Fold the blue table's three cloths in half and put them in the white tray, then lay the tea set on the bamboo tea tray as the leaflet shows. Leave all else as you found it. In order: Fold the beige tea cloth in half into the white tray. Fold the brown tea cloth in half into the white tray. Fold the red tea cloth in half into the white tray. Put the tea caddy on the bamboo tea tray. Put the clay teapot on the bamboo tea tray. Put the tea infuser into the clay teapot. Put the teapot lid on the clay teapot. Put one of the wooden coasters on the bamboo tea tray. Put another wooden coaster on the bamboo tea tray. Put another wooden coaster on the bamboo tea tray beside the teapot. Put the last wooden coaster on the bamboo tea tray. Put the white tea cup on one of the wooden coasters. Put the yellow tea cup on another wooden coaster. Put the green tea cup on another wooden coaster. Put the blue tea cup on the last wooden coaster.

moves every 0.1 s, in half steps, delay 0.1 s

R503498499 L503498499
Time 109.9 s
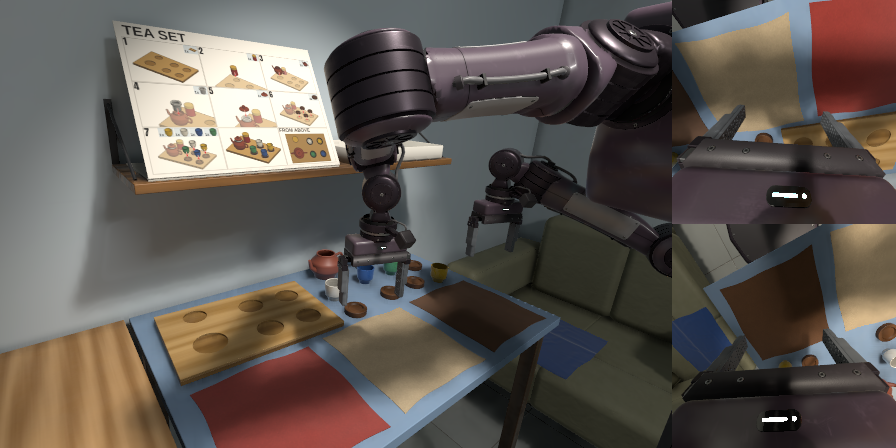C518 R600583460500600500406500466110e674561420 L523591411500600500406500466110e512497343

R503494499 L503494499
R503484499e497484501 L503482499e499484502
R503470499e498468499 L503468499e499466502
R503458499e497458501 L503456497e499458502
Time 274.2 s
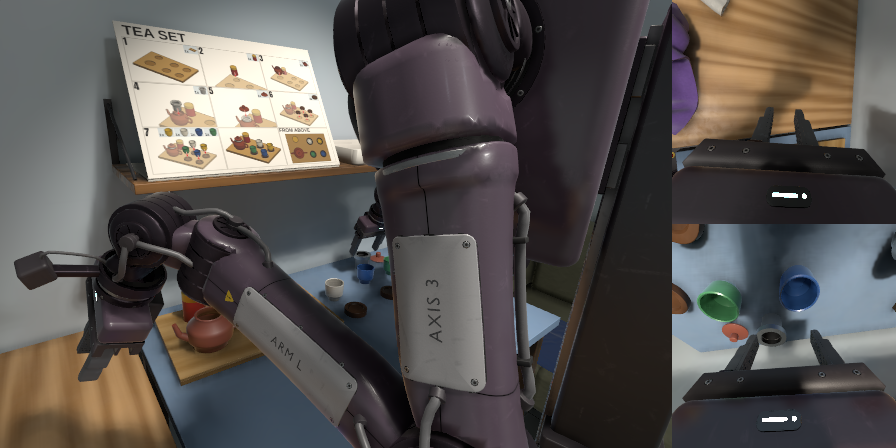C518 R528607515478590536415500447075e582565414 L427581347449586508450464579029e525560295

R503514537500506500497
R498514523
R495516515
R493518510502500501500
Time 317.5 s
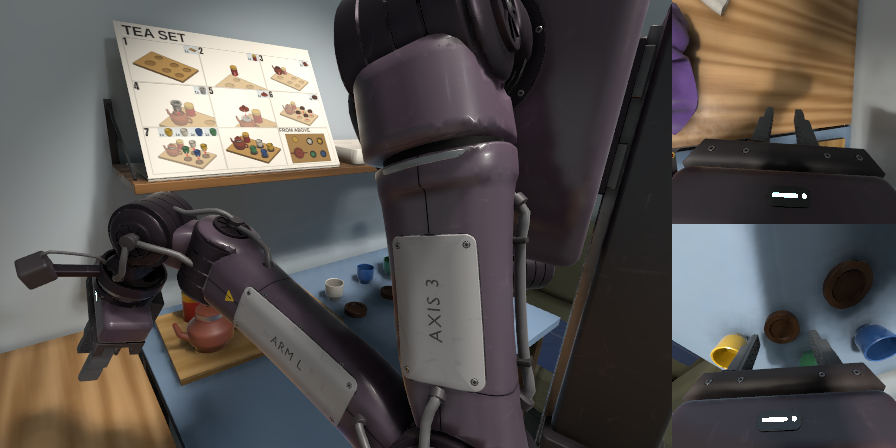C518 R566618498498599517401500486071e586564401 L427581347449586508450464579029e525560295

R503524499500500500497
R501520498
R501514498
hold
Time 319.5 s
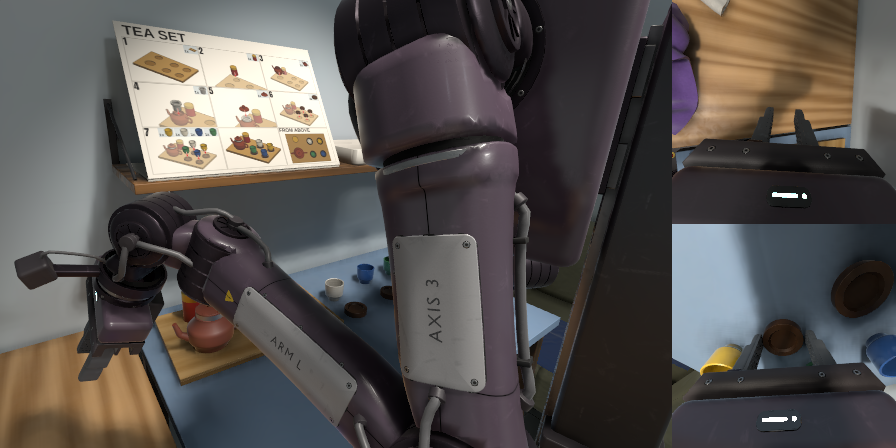C518 R566624498498599517401500487061e588564402 L427581347449586508450464579029e524560295

R501500498500500500493
hold
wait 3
R501490498
R501478498
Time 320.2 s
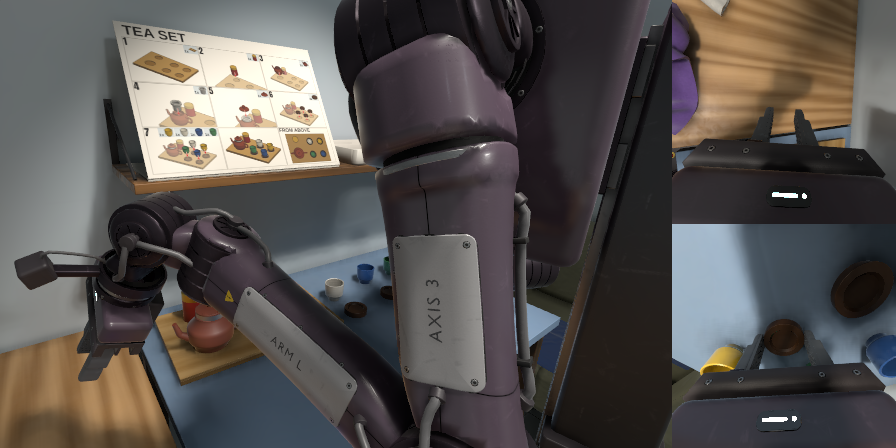C518 R566624498498599517401500487057e588564402 L427581347449586508450464579029e524560295

R499466497
R494460493501496498500
R474456484503484499500
R453456472505474502500
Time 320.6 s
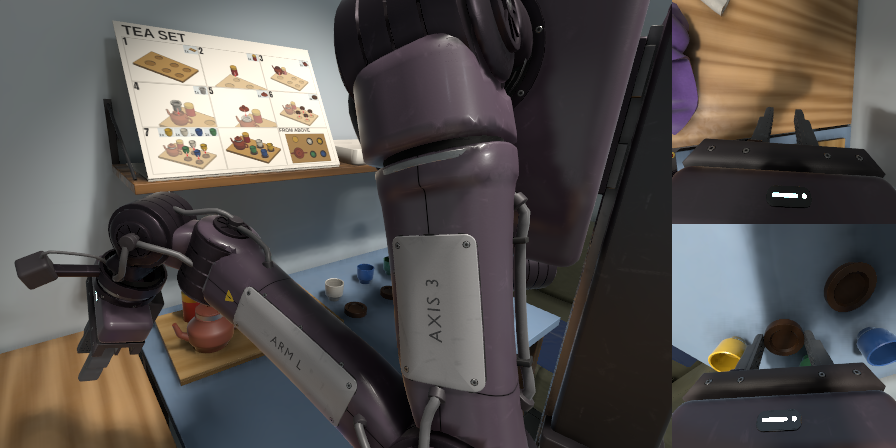C518 R565618498498599517401501485057e587564401 L427581347449586508450464579029e524560295

R440464464505468502500
R433474459505468502500
R428482456504468502500
R424488454503470503500
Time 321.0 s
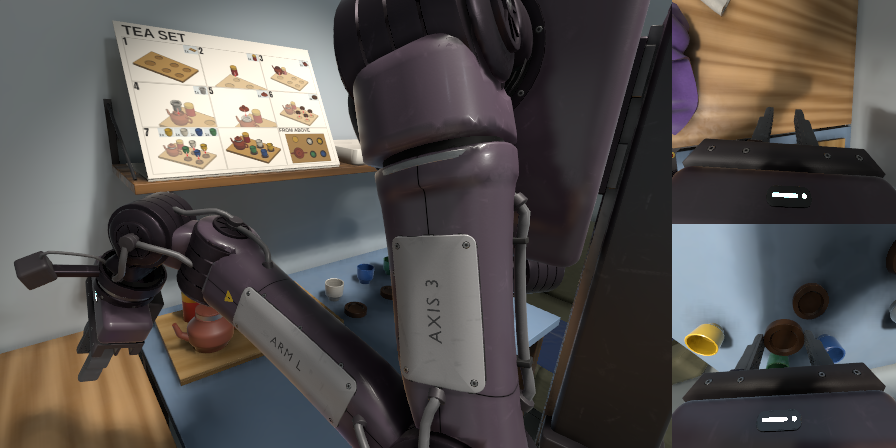C518 R552610490493598520407501464057e587563396 L427581347449586508450464579029e524560295

R419492452503470503500
R413492449503470503500
R415494450503472503500
R416496453503474503500
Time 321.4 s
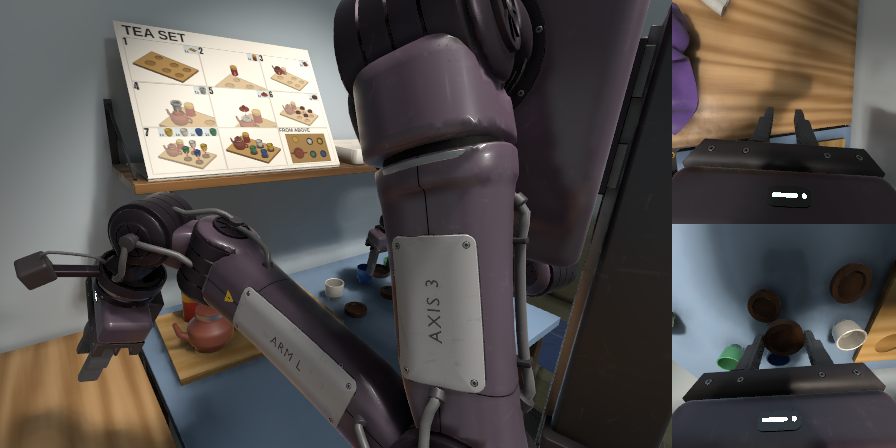C518 R534608480487597520418501443057e593562396 L427581347449586508450464579029e524560295

R416498457501476503500
R418498463500476500500
R417500471498476499500
R413502478498478499500
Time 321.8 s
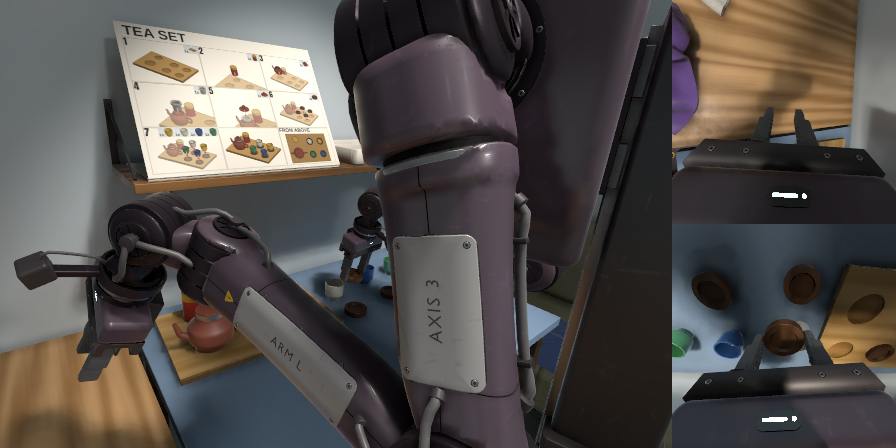C518 R515607470482597518431501428057e594563404 L427581347449586508450464579029e524560295

R413506484498480499500
R417508489498480499500
R426508493498484499500
R438508496498488499500
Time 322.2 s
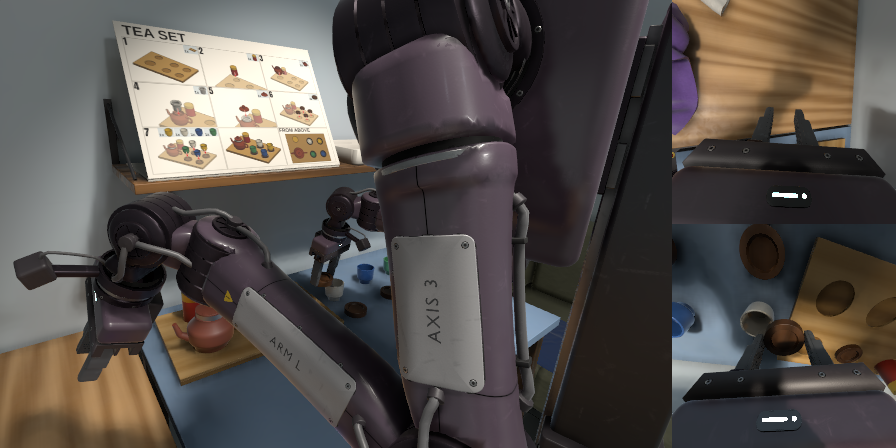C518 R495609467481597514443501418057e582565414 L427581347449586508450464579029e524560295

R450510499498490499500
R456512500498492499500
R462516500499492497500
R466518502497494497500
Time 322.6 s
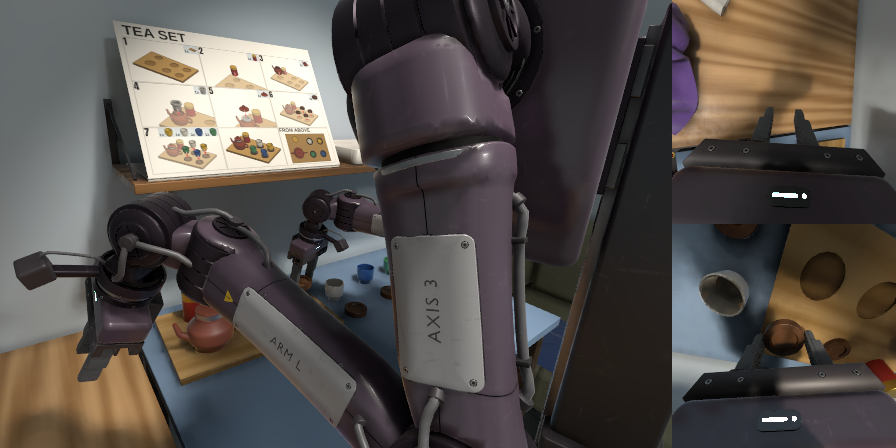C518 R483612466482598511450501413057e572563419 L427581347449586508450464579029e525560295

R472522503497496497500
R479522503499496497500
R487518505
R494512504498498499500
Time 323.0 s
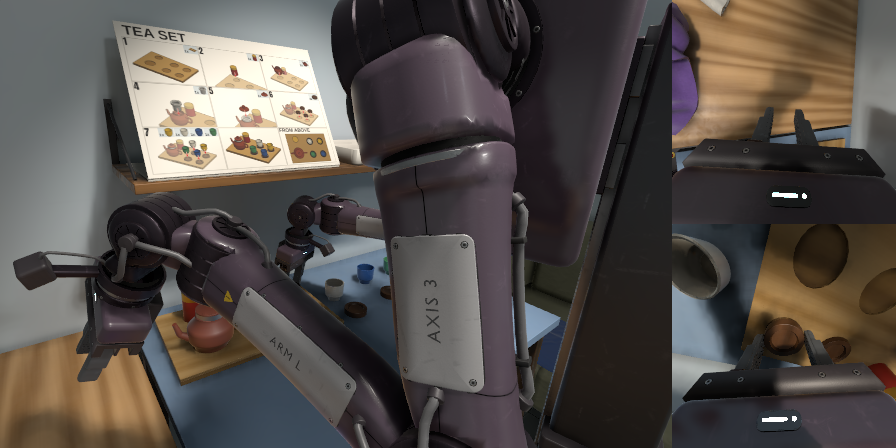C518 R476617467485598509454501411057e566562424 L426581347449586508450464579029e525560295

R499506502
R500500500500500500500
hold
hold
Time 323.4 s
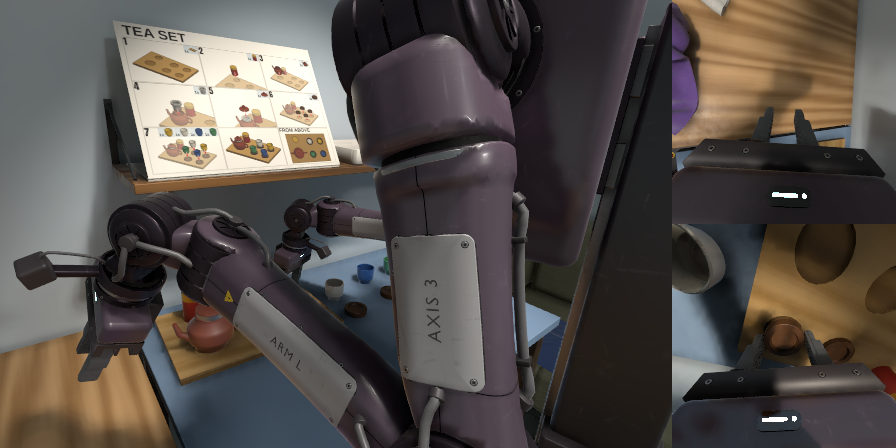C518 R475619468485599508454500411057e564561425 L427581347449586508450464579029e525560295

R504500502
R504502502e498496510
R502504501
R502504501
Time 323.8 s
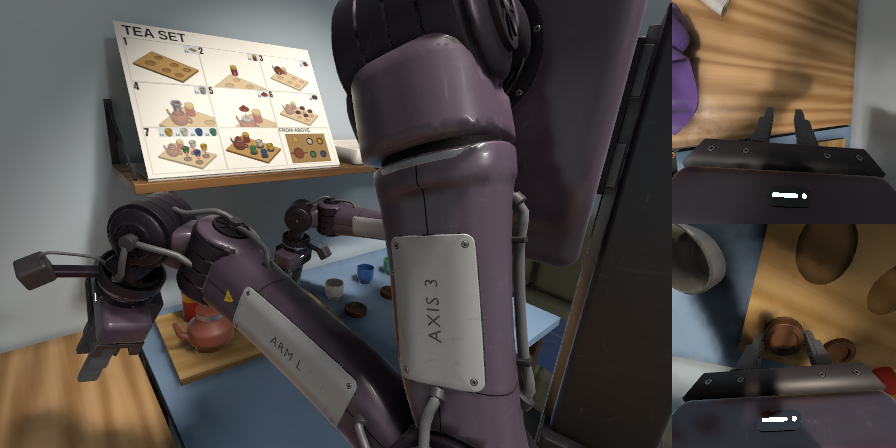C518 R475619468485599508454501411057e564561426 L427581347449586508450464579029e525560295

R502506501
R502506501
R503504499
R503504499
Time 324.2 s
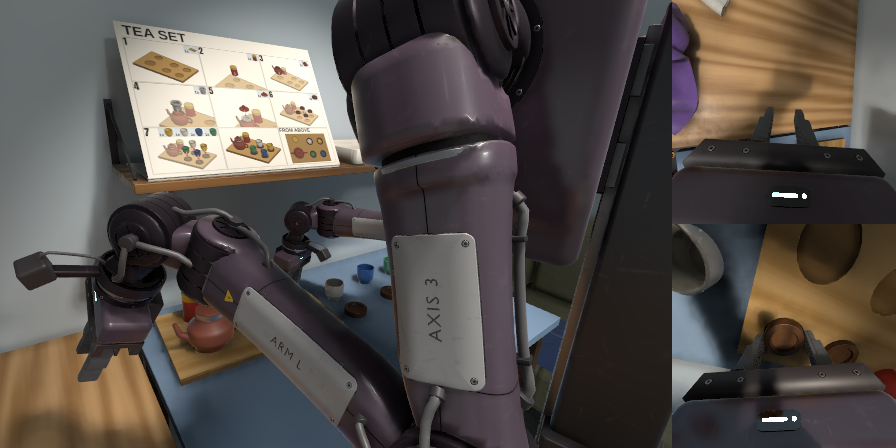C518 R475621468485599508454500411057e564561427 L427581347449586508450464579029e525560295

R503504499
R502504501
hold
hold
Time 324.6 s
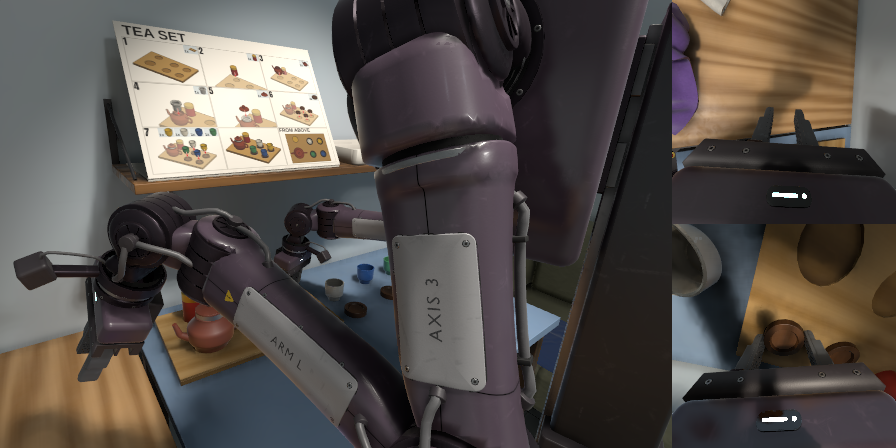C518 R475622468485599508454500411057e564560427 L427581346449586508450464579029e525560295

hold
R503502499500500500511
hold
hold
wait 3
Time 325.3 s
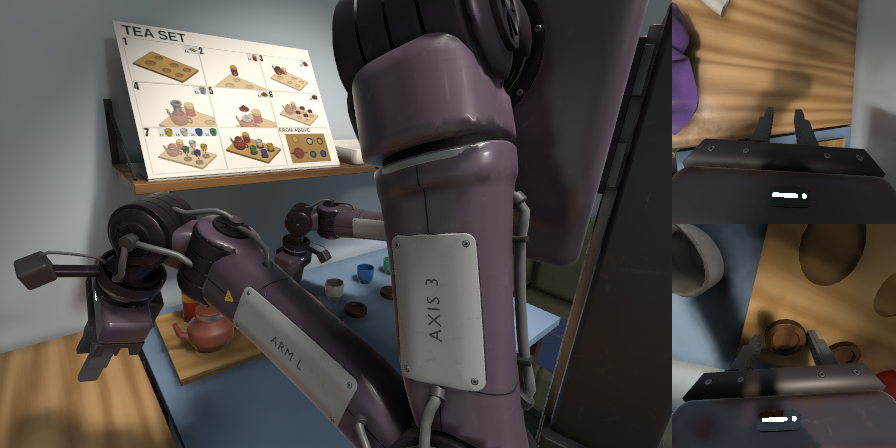C518 R475622468485599508454501411067e564560427 L427581347449586508450464579029e525560295

R502502496
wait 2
R500494496
R500484496
R503472497
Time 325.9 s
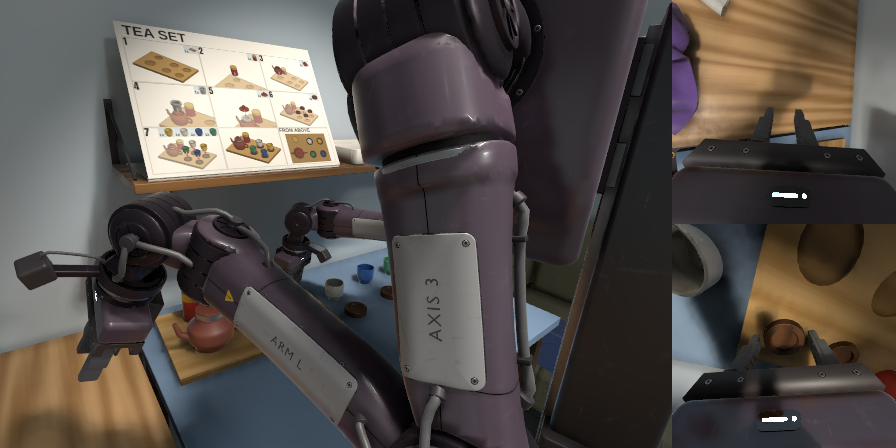C518 R475621468485599508454500411068e564561427 L427581347449586508450464579029e525560295

R511464494502502501500
R538462489502506505500
R568462487505510509500
R585470488504516506500
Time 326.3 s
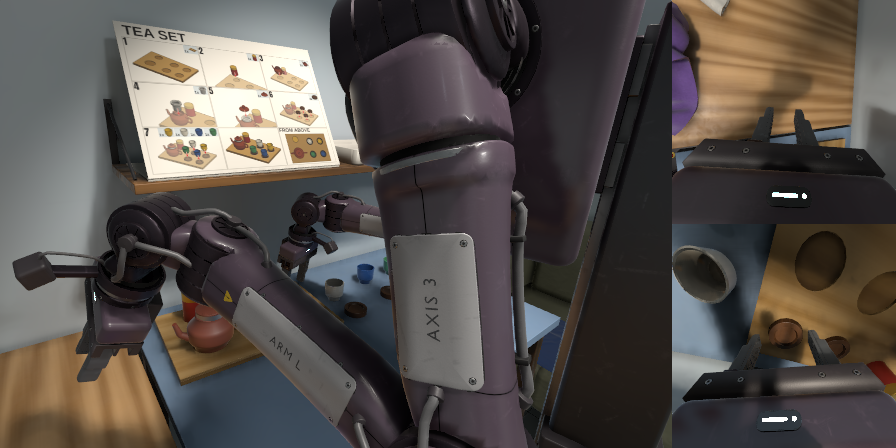C518 R480613466483598510452500413068e568562423 L426581347449586508450464579029e525560295

R590478495501518503503
R595486504500520500500
R599490510500524500500
R599494514500526500500
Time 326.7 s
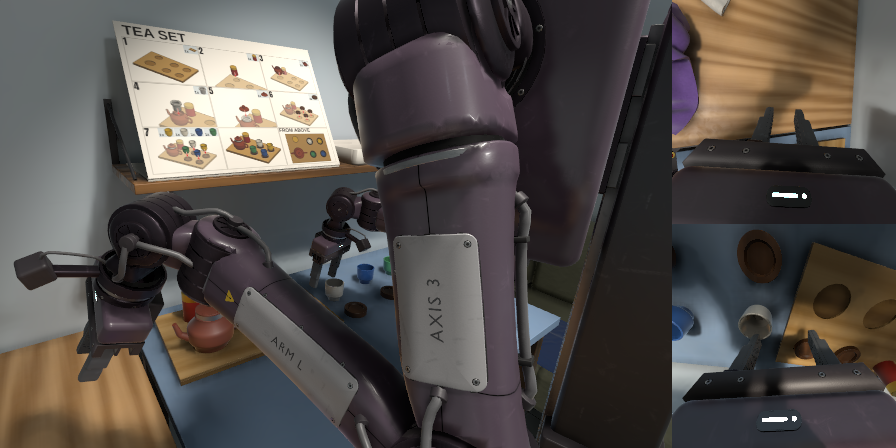C518 R500609466482597514439500420069e584564412 L427581346449586508450464579029e525560295

R599496519498526499500
R598502527499524497500
R596510531497524497500
R594516534495524496500
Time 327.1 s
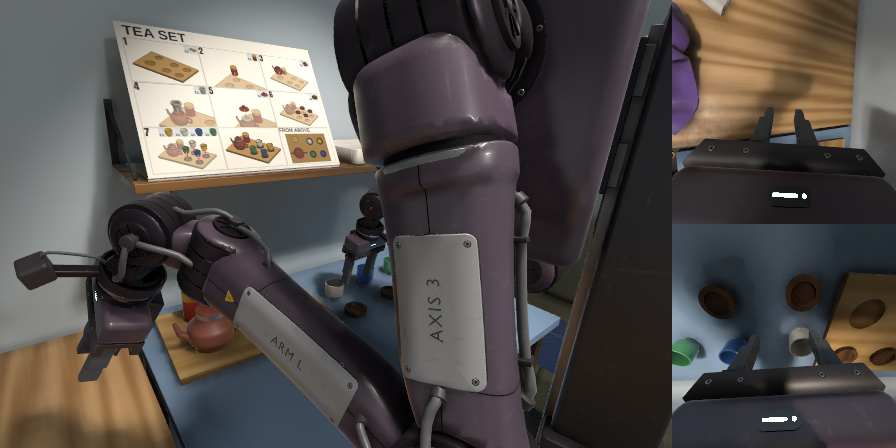C518 R522609471486598516425500434071e593563401 L427581346449586508450464579029e525560295

R590522534495522496500
R574524531497518497500
R556528526499514497500
R540534523499510497500
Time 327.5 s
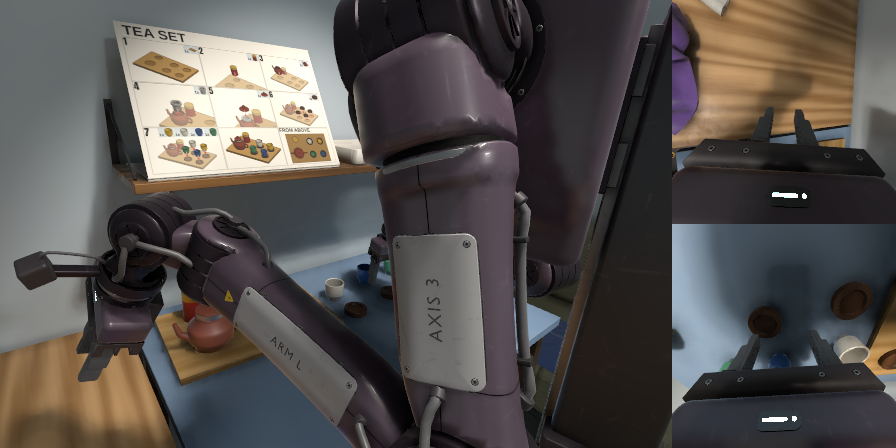C518 R540614478490598515416500446071e592562394 L427581347449586508450464579029e525560295

R529538518501508498500
R516534509
R505528502
R503518499
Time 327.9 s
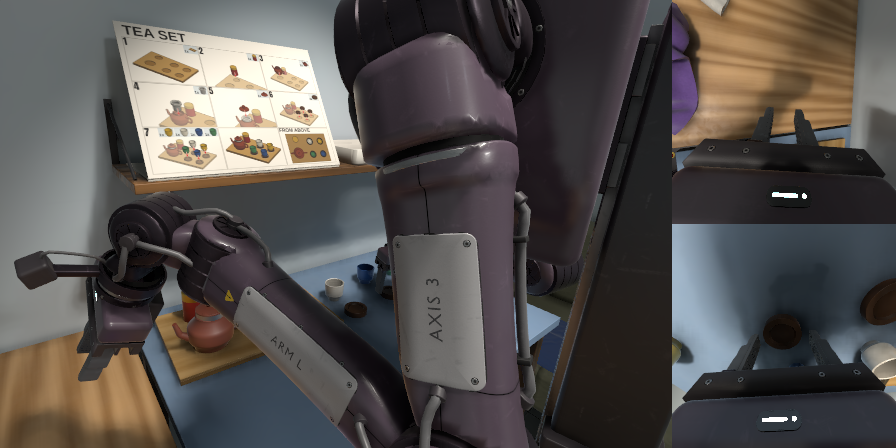C518 R545622481492599515413501450071e594562396 L427581347449586508450464579029e525560295

R501510498
R501504498
hold
hold
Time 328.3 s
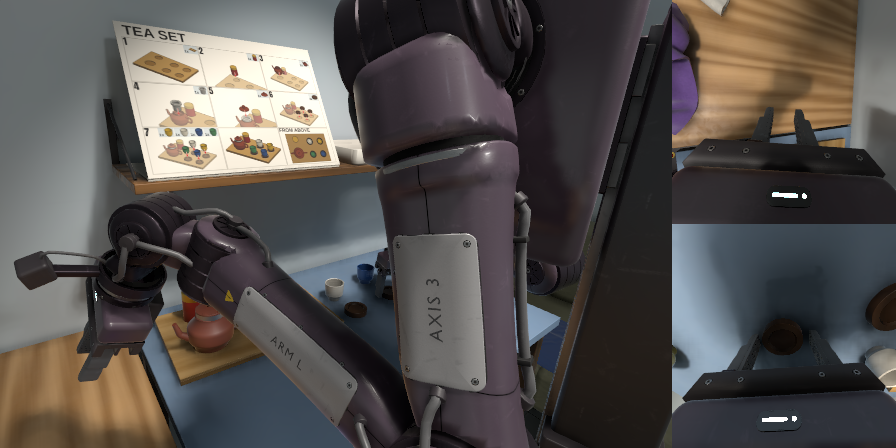C518 R545624481492598515413501450071e596562397 L427581347449586508450464579029e525560295

hold
R500500500499500502493
hold
R501498498500500500500
R503498499
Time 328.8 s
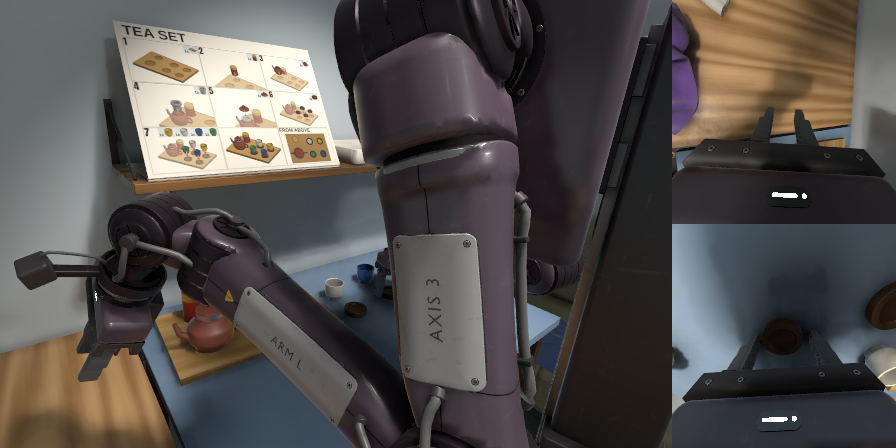C518 R545624481492598515413500450071e595562396 L427581347449586508450464579029e525560295

hold
R503500499500500500493
hold
R501500498500500500493
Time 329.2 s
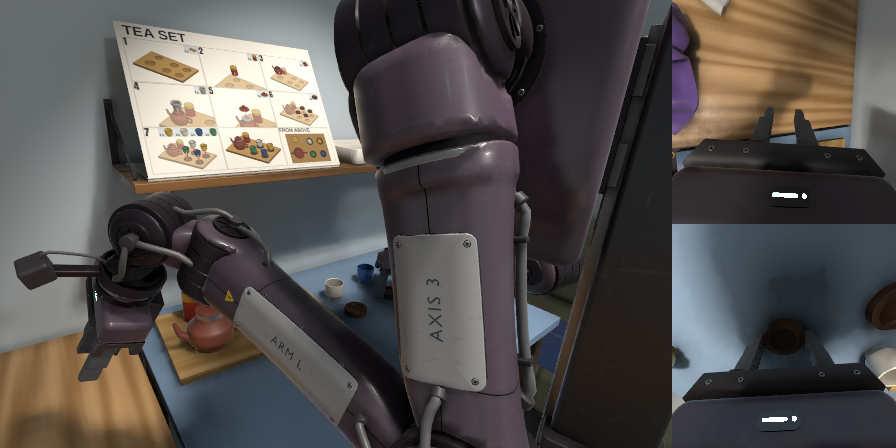C518 R545624481492599515413500450058e595562396 L427581347449586508450464579029e525560295

hold
hold
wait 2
R501490498
R501480498
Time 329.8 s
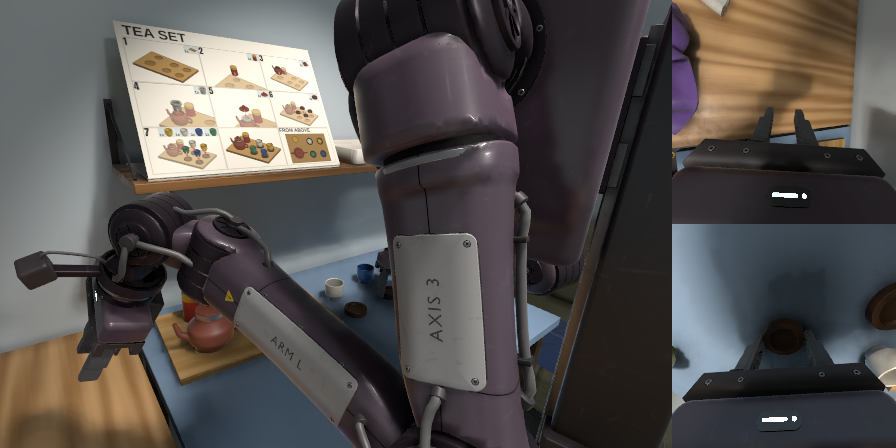C518 R545624481492599515413501450057e595562396 L427581347449586508450464579029e525560295

R498470495500498500500
R491462485500496500500
R470460464502486501500
R448466445504474502500
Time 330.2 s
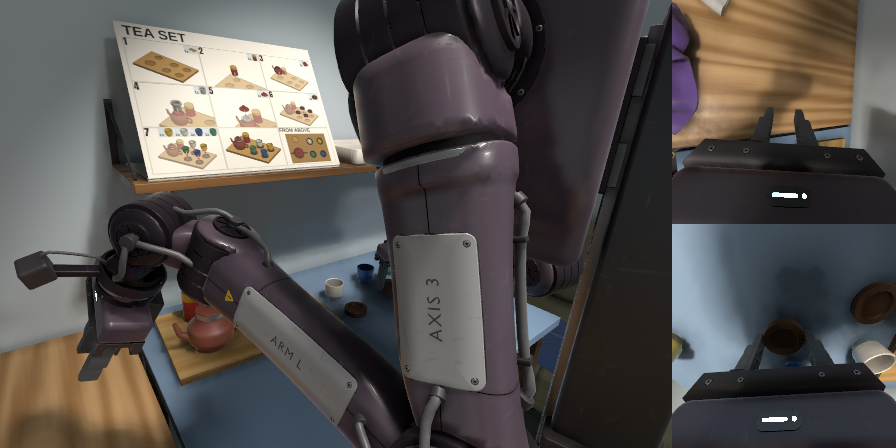C518 R543617479491598515415500448057e593562394 L427581347449586508450464579029e525560295

R439474437504470502500
R434484437501470503500
R428490436499470502500
R422490436501470503500
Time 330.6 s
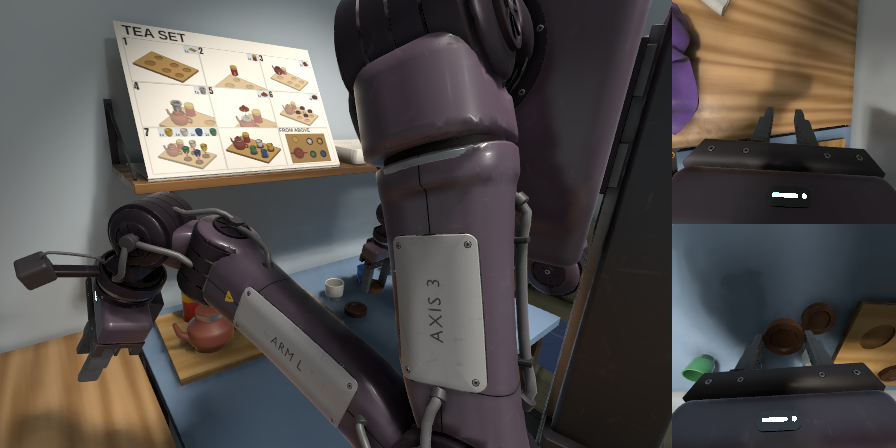C518 R529612465487598515429501430057e599560394 L427581346449586508450464579029e525560295

R422494436501470503500
R423498438499470502500
R416500442497468501500
R411502444498468499500
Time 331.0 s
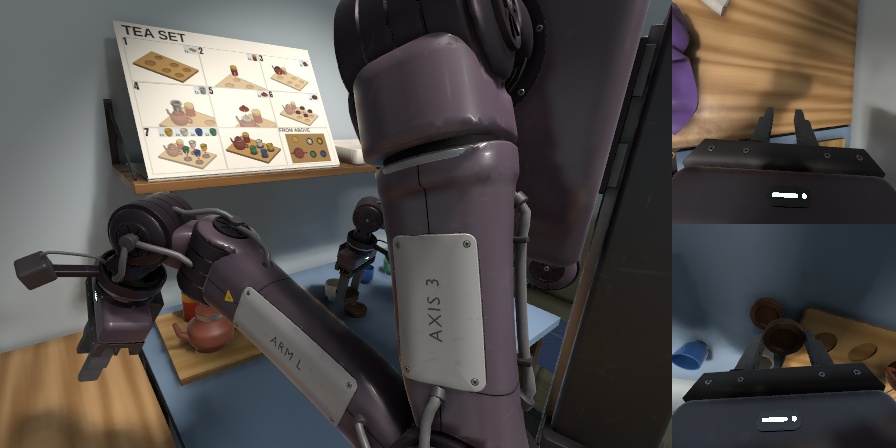C518 R511611451483598512447501415057e600562403 L427581347449586508450464579029e525560295

R410504448500468500500
R413504454500470500500
R422504460498474499500
R431506464498478499500
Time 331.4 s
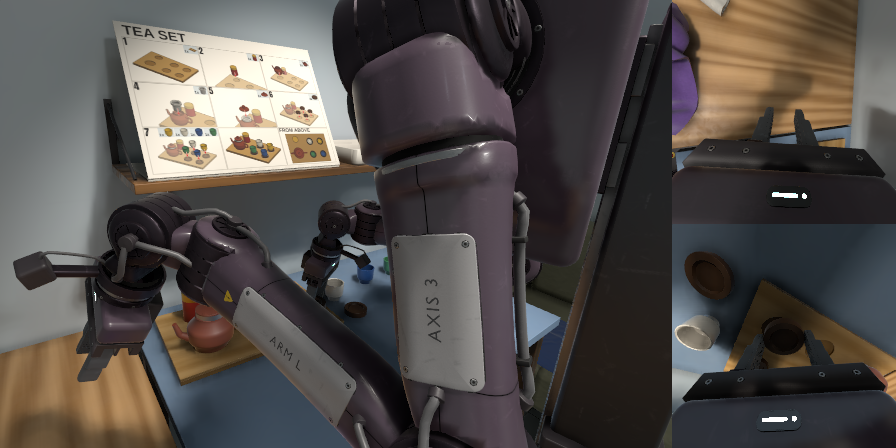C518 R491612440482598507469501405057e588564411 L426581347449586508450464579029e525560295

R442506469500482500500
R452506476500486500500
R458510481497488501500
R462512483497490501500
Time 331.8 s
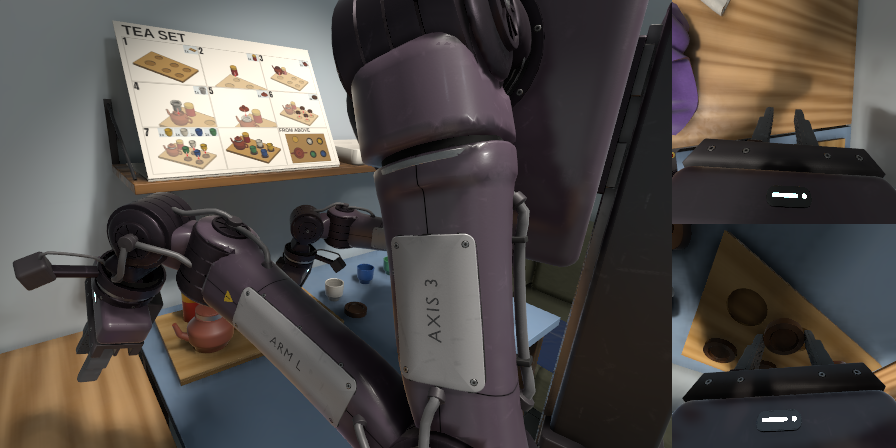C518 R478614434483598504481501402057e576564414 L427581346449586508450464579029e525560295

R467514485500492500500
R474514490501494498500
R483512494
R490508498
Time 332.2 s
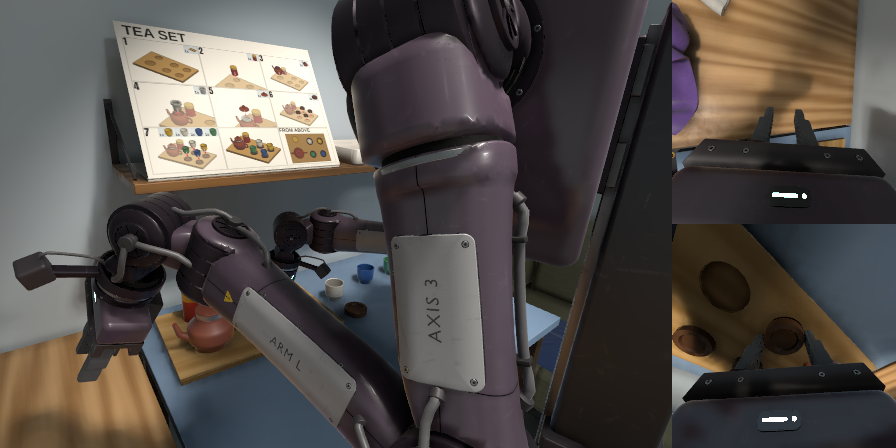C518 R470618431483599503487501401057e569563417 L426581346449586508450464579029e525560295

hold
hold
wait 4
R504500502
hold
